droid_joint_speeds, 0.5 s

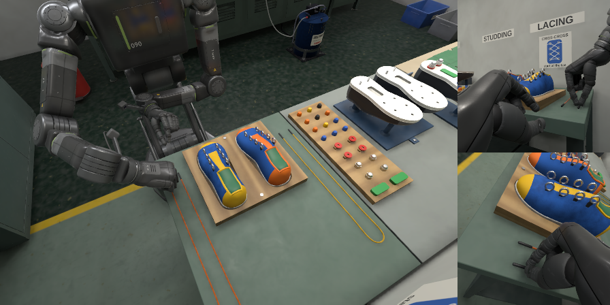R joints 55 26 -39 79 78 -86 -46, 521 -116 15, -9 1 -100, 16 99 0, 0, tips 15 43 124, 17 54 126, 6 43 68, -10 41 61, -22 40 55. L joints 18 1 -84 99 -83 -98 115, 359 -72 19, 89 -15 -43, -43 -56 -70, 4, tips 15 -33 124, 16 -60 125, 6 -44 74, -10 -40 66, -22 -39 60. Torso joints 237. Base. Camera 917 -78 604, -56 24 -80, 44 90 -4

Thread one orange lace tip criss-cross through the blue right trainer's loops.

[-0.24, 0.15, 0.06, 0.50, -0.29, 0.21, 0.72, 1.00, 0.001, 0.006, 0.000, 0.001, -0.003, -0.001, 0.000, 0.002, -0.004, -0.002, 0.002, -0.004, 0.000, 0.001, -0.002, 0.00, 0.00, 0.00, 0.00, 0.00, 0.00, 0.00, 0.96, 0.000, 0.000, 0.000, 0.000, 0.000, 0.000, 0.000, 0.000, 0.000, 0.000, 0.000, 0.000, 0.000, 0.000, 0.000, 0.000, 0.000, 0.000, 0.000]
